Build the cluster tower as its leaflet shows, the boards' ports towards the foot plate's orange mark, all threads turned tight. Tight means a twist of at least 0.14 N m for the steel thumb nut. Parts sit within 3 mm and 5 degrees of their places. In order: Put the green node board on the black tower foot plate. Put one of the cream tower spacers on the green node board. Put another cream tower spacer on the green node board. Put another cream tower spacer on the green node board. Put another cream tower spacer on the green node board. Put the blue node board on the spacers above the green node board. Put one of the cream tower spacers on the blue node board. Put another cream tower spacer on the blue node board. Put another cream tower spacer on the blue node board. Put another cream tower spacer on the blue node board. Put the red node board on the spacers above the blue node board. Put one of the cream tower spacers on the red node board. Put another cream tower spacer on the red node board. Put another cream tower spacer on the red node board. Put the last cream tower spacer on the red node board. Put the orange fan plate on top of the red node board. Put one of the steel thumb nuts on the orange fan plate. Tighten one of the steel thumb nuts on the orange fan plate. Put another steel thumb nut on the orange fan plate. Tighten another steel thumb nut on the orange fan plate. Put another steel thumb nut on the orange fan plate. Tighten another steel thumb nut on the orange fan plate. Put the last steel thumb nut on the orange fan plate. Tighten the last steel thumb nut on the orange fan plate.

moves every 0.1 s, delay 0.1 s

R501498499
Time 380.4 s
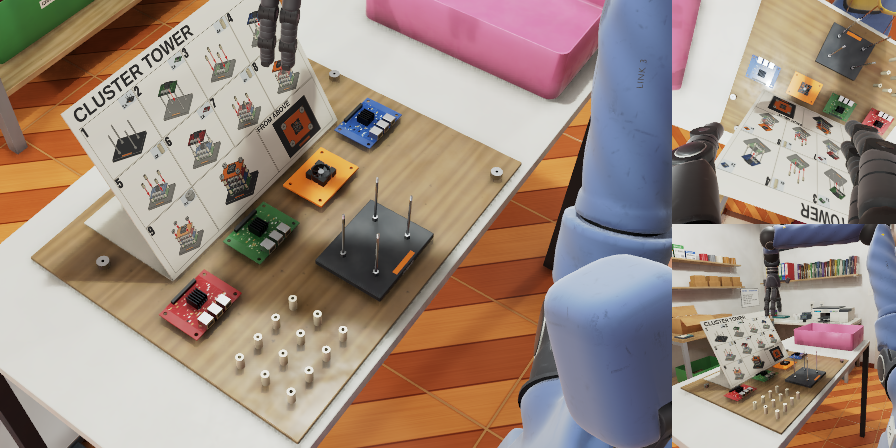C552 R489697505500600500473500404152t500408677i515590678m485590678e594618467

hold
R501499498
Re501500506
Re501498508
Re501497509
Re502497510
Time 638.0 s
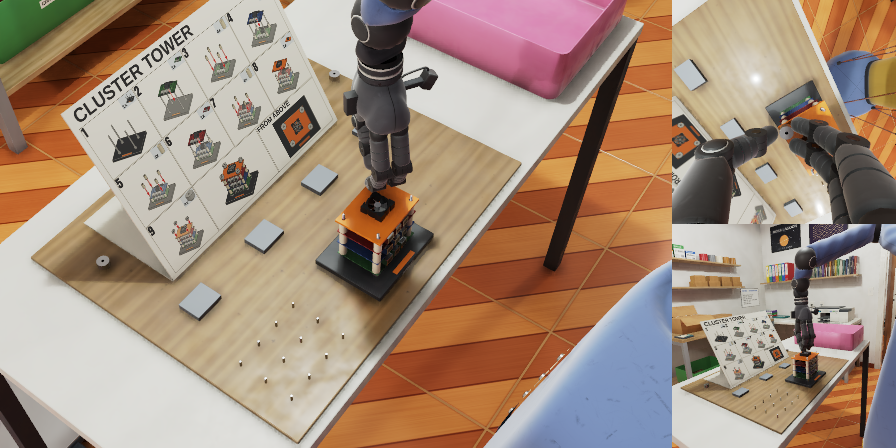C552 R518734464501600496535496406015t500480677i515518678m485518678e614608499

hold
R500500498
hold
Rm500502501
Rt500508500i500494500m500498501
Rm500495501
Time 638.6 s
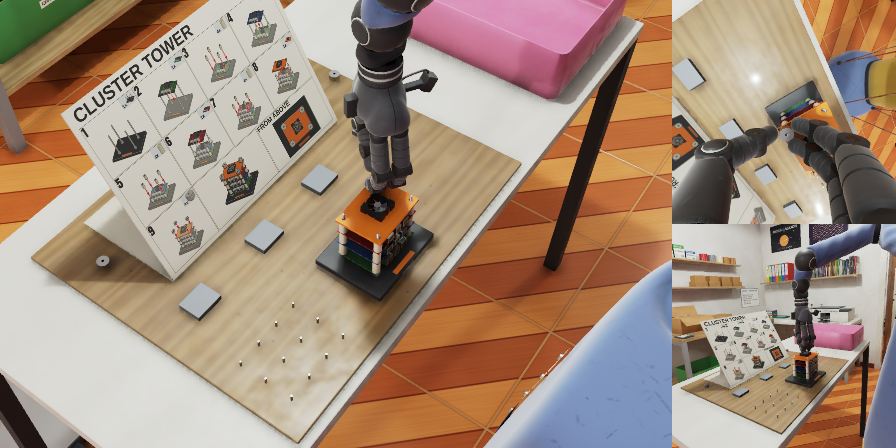C552 R518734464501600496535496406012t500482677i515517678m485516678e614609499

Rt500506500i500494500m500495501
Rt500507499i500493500m500495501
Rt500510498i500493499m500494500
Rt500513496i500492498m500492498
Rt500515494i500489496m500489496
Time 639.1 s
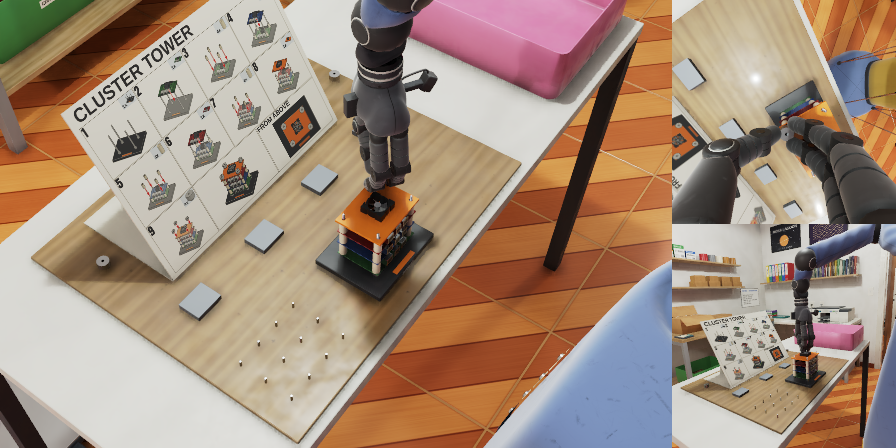C552 R518734464501600496534496406005t500486678i515514680m485513680e614609499

Rt500516492i500488495
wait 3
R501500498500509500500e502501501
R501500498500519500500
R502499498500530500500
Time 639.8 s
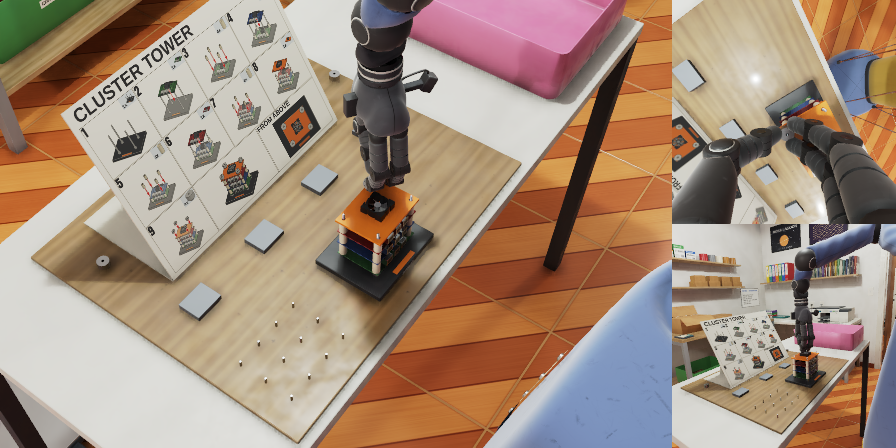C552 R518734464501600496526496404005t500486678i515513679m485513680e614609500

R502499498500538500500e508510506
R502500498500542499500
R502499498500544499500e507508505
R502499497500544500500m500497498
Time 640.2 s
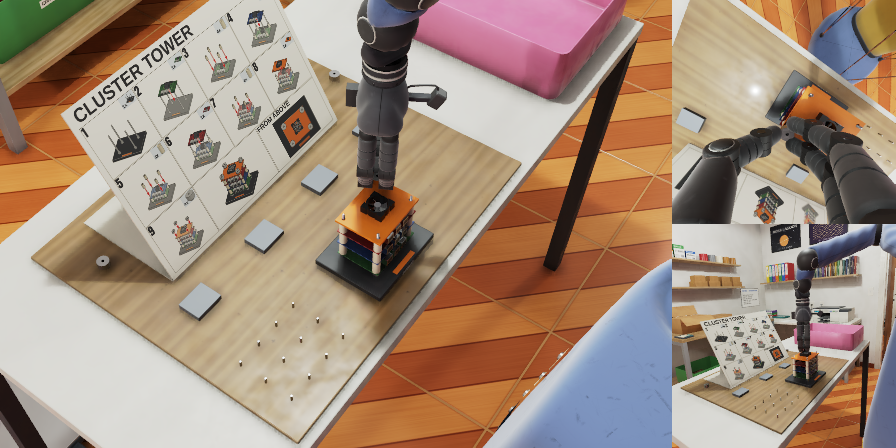C552 R519734464499600496472496404005t500486677i515513679m485513680e617612502

R502499497500542500500
R502499497500534500500e504506503
R501499497500525500500m500493497
R500499497500514500500m500489496
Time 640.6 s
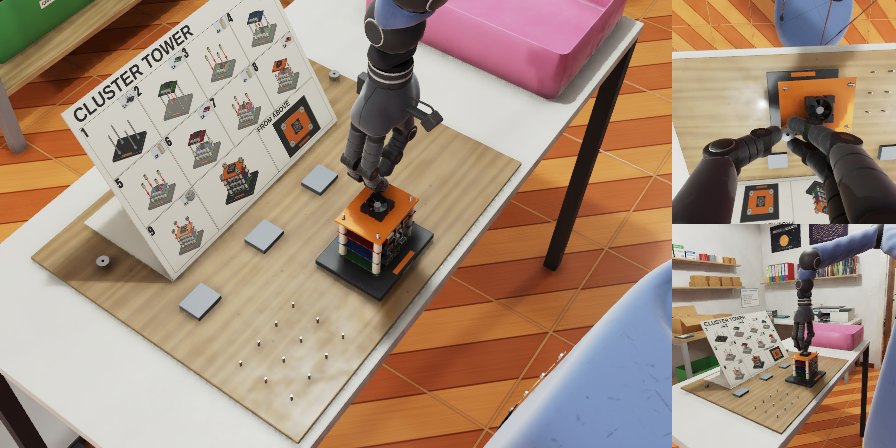C552 R520734463497600498426496433005t500487677i515513679m485516680e619614503

Ri500493498
hold
hold
R499497498t500508497i500496499m500497499
R499495498500499500500t500499500i500499500m500501500
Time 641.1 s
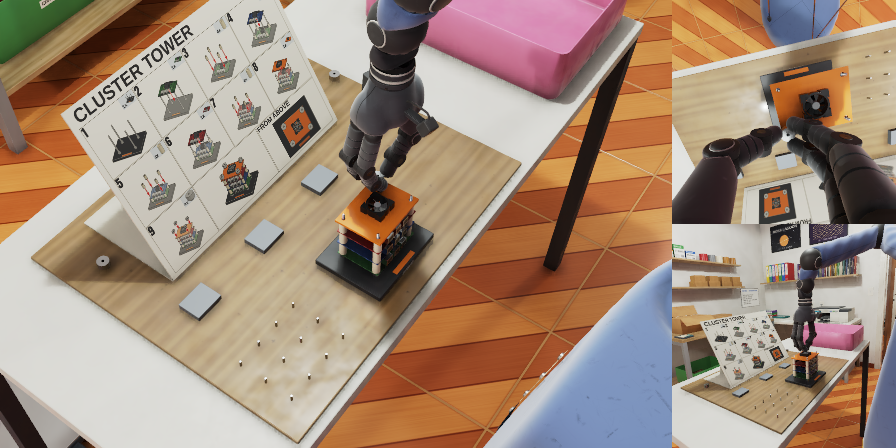C552 R520734463497600498421496439005t500486677i515512679m485515680e619614503

R499493498500493500500t500498500i500501500m500501500
R498491499500484500500t500498499i500503499m500502499
R498493500500472500500t500497499i500504499m500503499e501494497
R499497500500463500500t500496500i500506500m500504500e499494497
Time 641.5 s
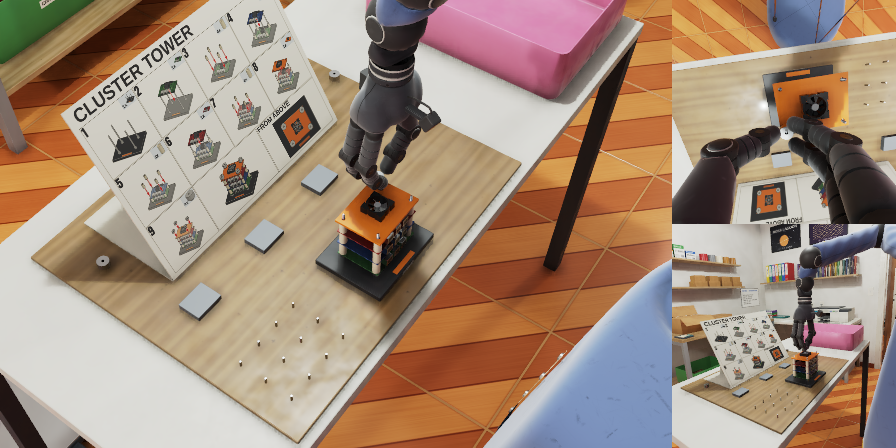C552 R519732463497600497432496426009t500484677i515514679m485517680e619612502

R499498500500458500500i500504500m500502499
R498499499500456500500m500500499e495495497
R498499499501456500500m500498499
R498499498501459500500
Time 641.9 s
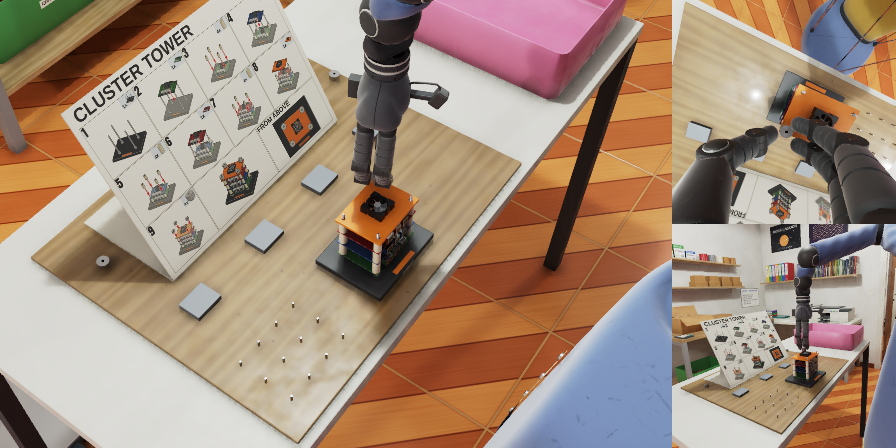C552 R519732464500600496489496401016t500481677i515518679m485520679e616609500

R498499498500467500500e496496497
R499500499500475500500
R500503499500486500500
R500505498
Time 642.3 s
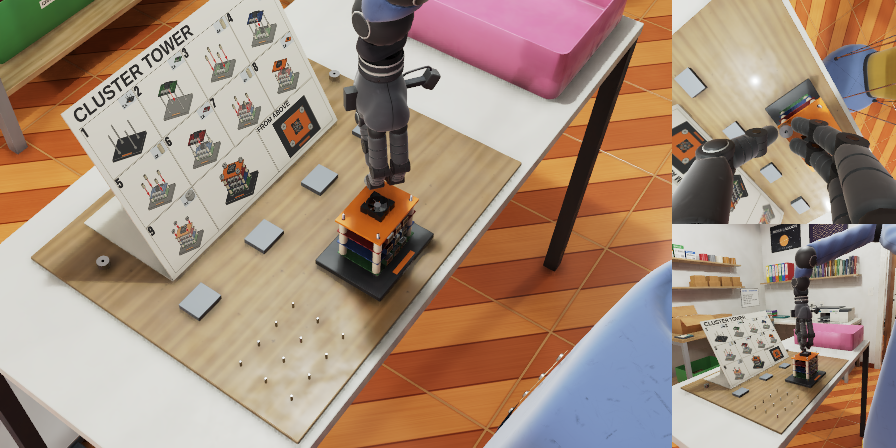C552 R519732464502600496534496406015t500481677i515518679m485518678e614608499

R500505498
R499503498
Ri500500499
hold
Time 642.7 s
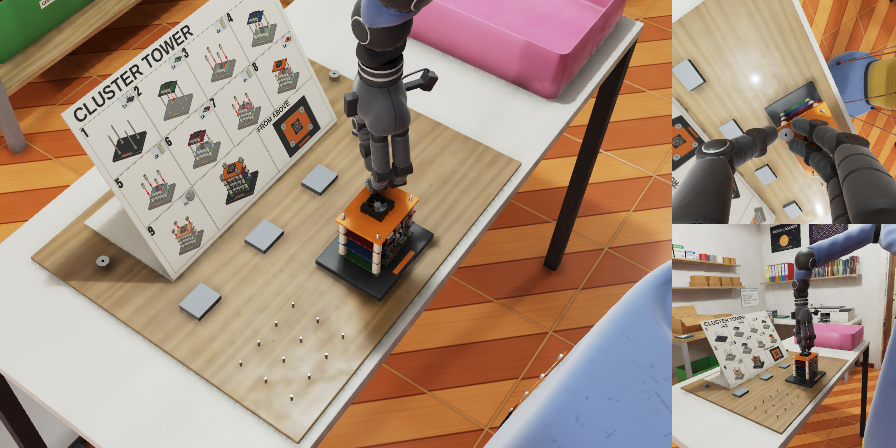C552 R518734463502600496534496406014t500481677i515518678m485516678e614609499

Rm500503501
hold
Rt500507500i500495501m500497501
Rm500495501
R500500499i500494500
Rt500508498i500494499m500495500
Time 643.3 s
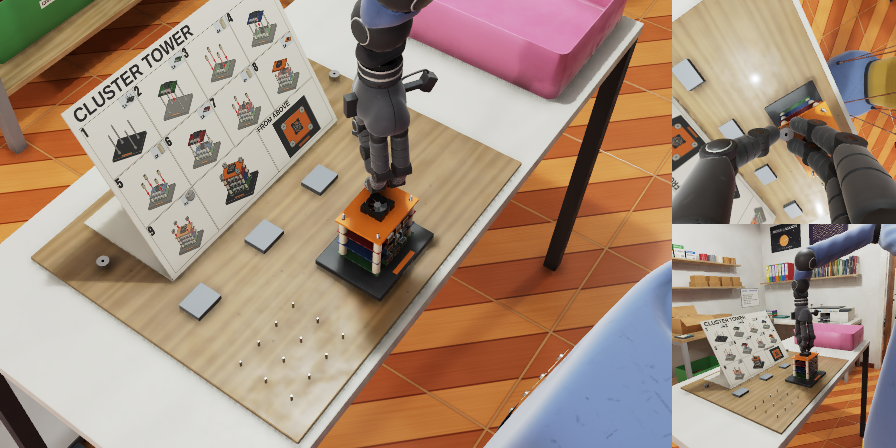C552 R518734463502600496534496406008t500484678i515515679m485514679e614609499

Rt500511496i500491498m500493499
Rt500514495m500492498
Rt500515494i500490497m500490496
Rt500516494i500489496m500489496
Rt500517492i500488495
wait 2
R501499498500508500500
R501499498500518500500e504504503
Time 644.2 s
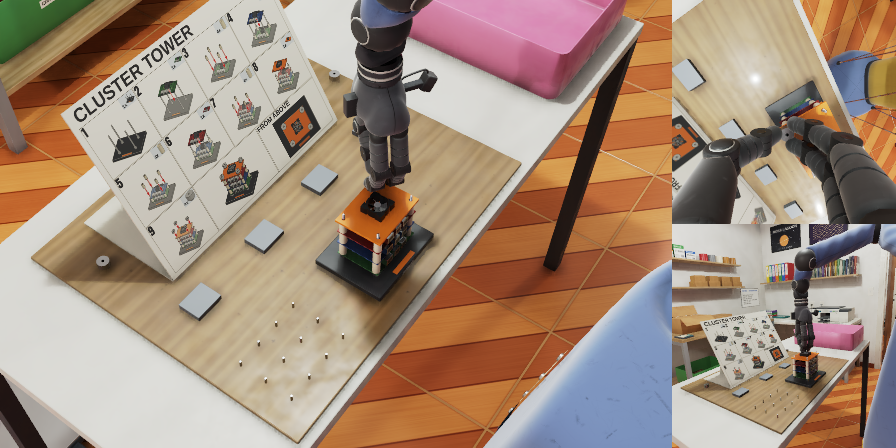C552 R518734464501600496530496405005t500486677i515513679m485513680e614609500

R502500498501530500500
R502499498501539500500e507508505
R502499498500543500500m500490496
R502499498499544500500i500493497e508511506
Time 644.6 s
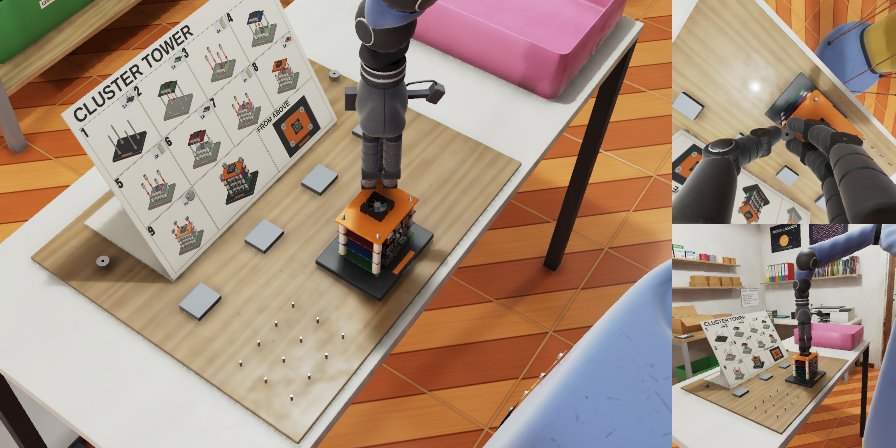C552 R519734464499600497487497401004t500486677i515512679m485514680e616612501

R502499497499544499500
R502499497500542499500m500489496e505507504
R500499497500535500500
R500499497500525500500m500491497
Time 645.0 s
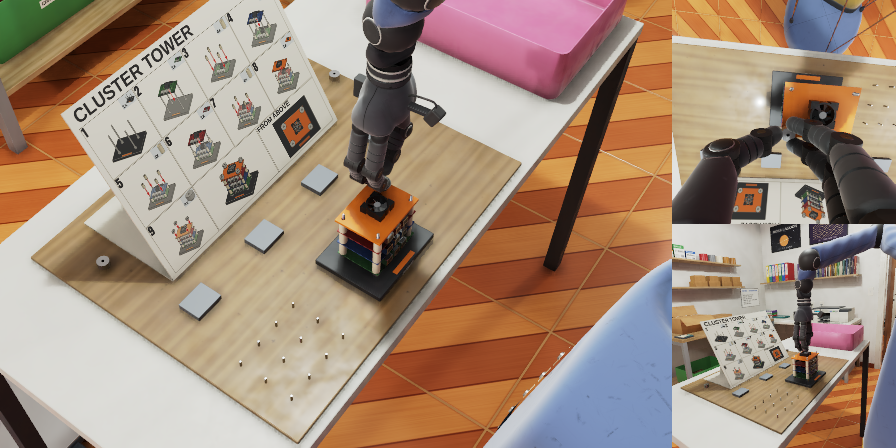C552 R520734464497600497432496427004t500487677i515512679m485514680e618614503

R500499497500514500500
R499499498
hold
hold
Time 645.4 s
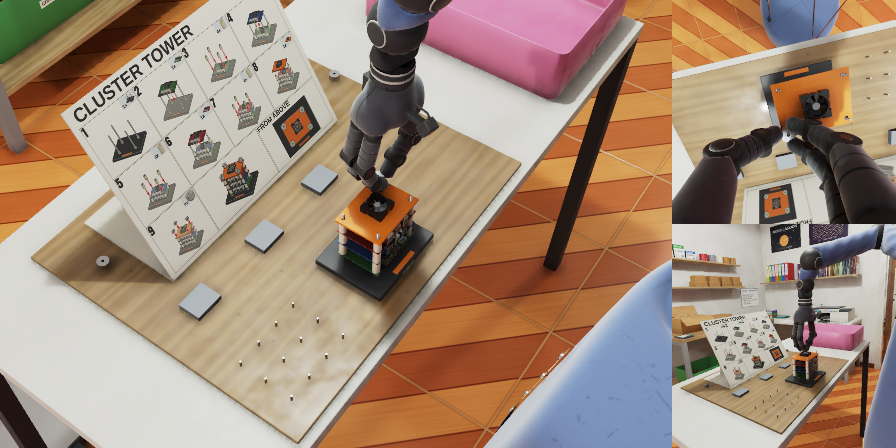C552 R520734463497600498421496439004t500487677i515511678m485515680e619615503

R499497498t500508497i500497499m500495499
R499495498500499500500t500501500i500500501m500499500
R498492499500492500500t500499500i500502500m500501500e502495498
R498491499500484500500t500497499i500503499m500502499e502493497
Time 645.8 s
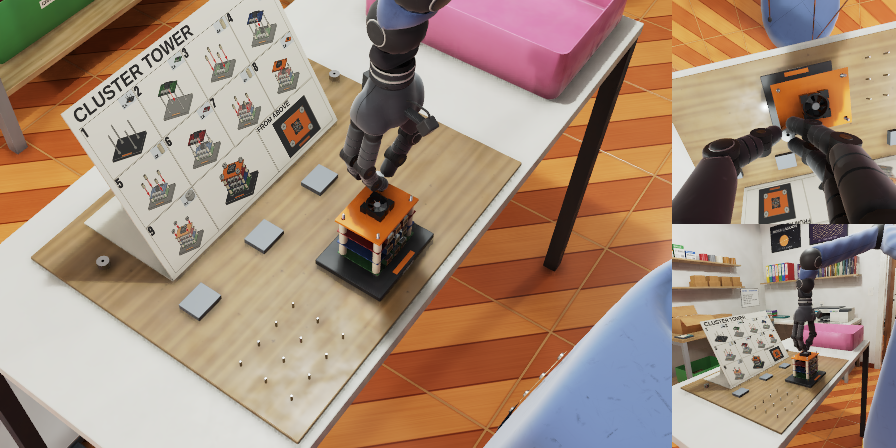C552 R520733463497600497426496433007t500485677i515513679m485516681e619614502

R498492499500473500500t500497499i500504499m500504499e501494497
R499497500500463500500t500495500i500505500m500506499e500497498
R499499500500457500500m500503499
R498499499500456500500t500498500m500500499e496495497
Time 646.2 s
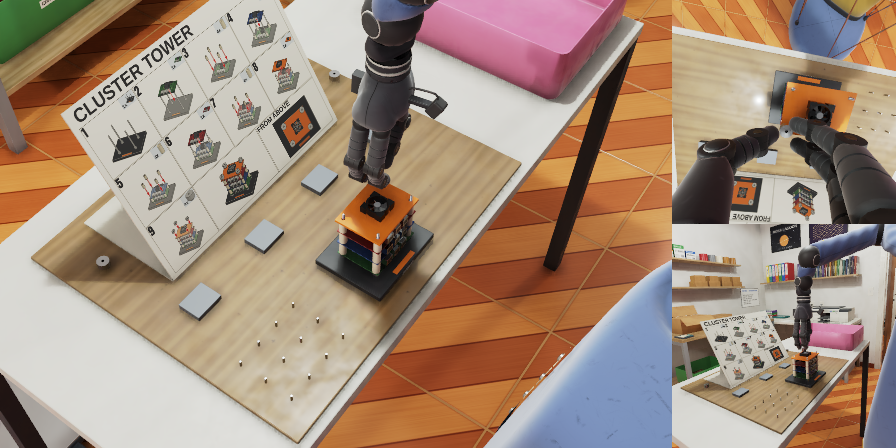C552 R519732463499600496473496404016t500481677i515517678m485521679e618611501

R498499499500457500500m500498499
R498499499501459500500m500498499
R498499499501466501500e495495497
R499500499500475501500
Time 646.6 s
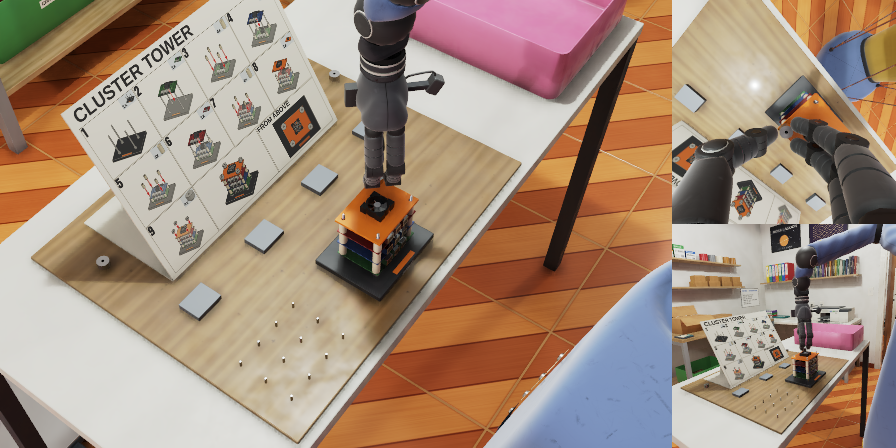C552 R519732464501600496523496403015t500480677i515518678m485519678e615608499

R500502498500486500500
R500505498
R499505498
R500503499
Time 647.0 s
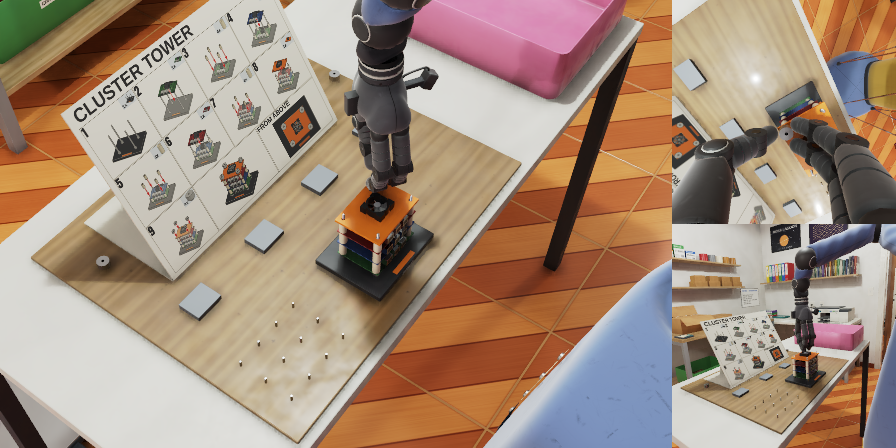C552 R519734464501600496535496406015t500480677i515518678m485518678e614608499

R500501499
R500500498
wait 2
Rt500508500i500493500m500498501
Rm500495501
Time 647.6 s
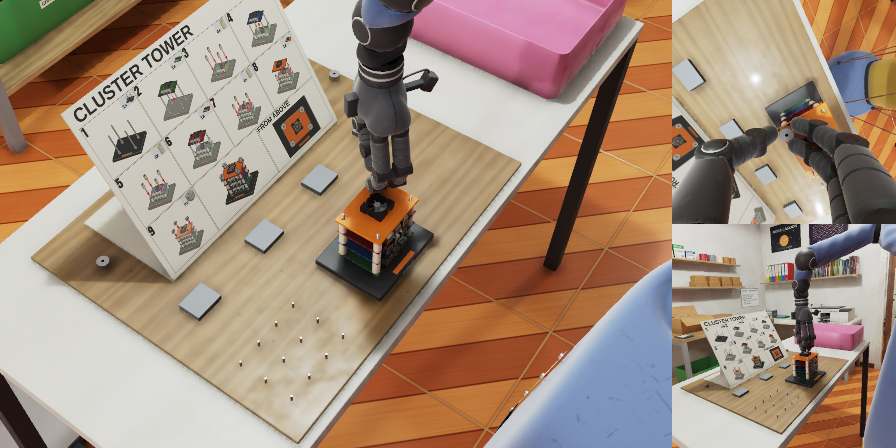C552 R519734464501600496534496406014t500481677i515518678m485516678e614609500

Rt500506500m500495501
Rt500507499i500495499m500495501
Rt500510497i500492498m500494500
Rt500513496i500490497m500492499
Rt500515494i500489496m500489496
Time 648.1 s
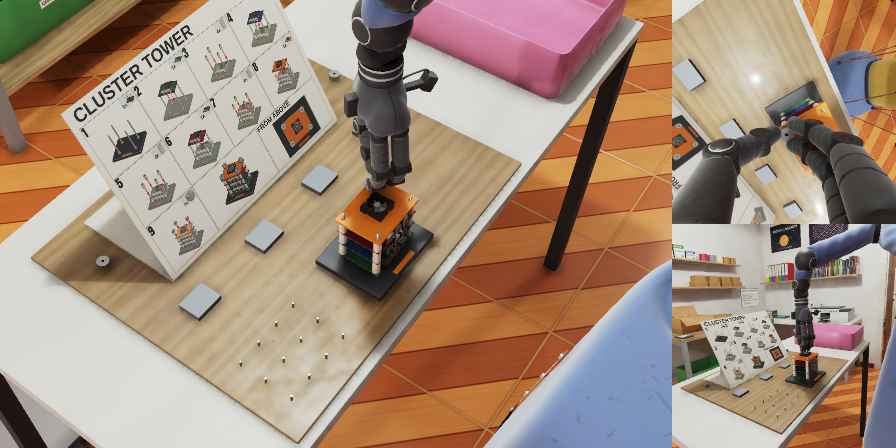C552 R519734464501600496534496406005t500486678i515512679m485514680e614609499

Rt500516493
Rt500517492i500489495m500490496
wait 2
R500500498500507500500
R501500498500515500500
R501500498500524500500e504506503
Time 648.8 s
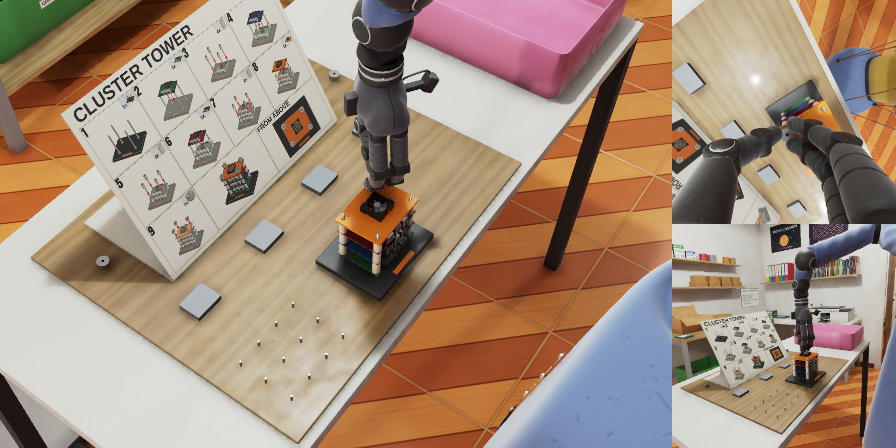C552 R519734464500600496520496402005t500486678i515512679m485515680e615610500

R501500498500529499500
R501500498500527499500m500496498
R501500498500520500500t500514494i500494498m500495497
R501499497500511500500m500494497
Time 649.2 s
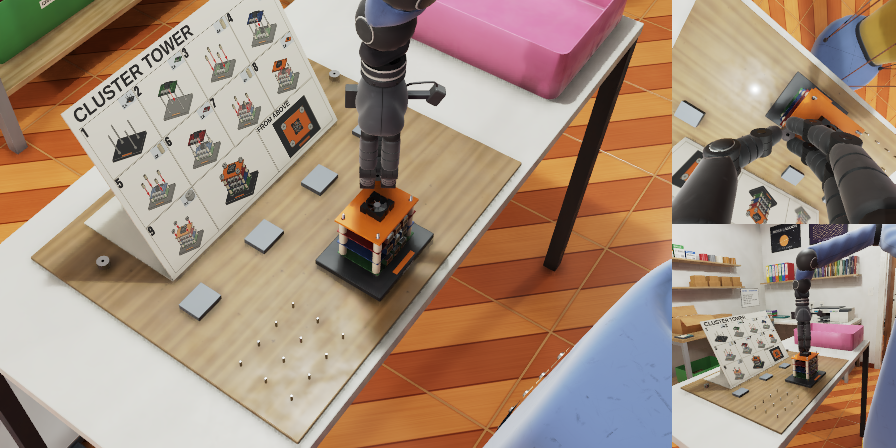C552 R519734464500600496489496401005t500487677i515511678m485516680e616611501

R500499497m500492497
Ri500495498
R500499497500501500500m500492497
hold
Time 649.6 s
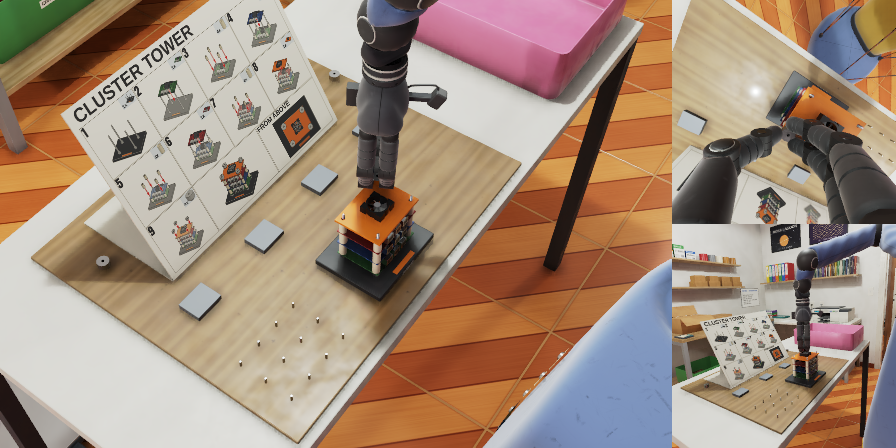C552 R519734464500600496485496401005t500487677i515512678m485516680e616612501

hold
R500499497500511500500e502502501
R500499497500521500500
R500499497500526500500
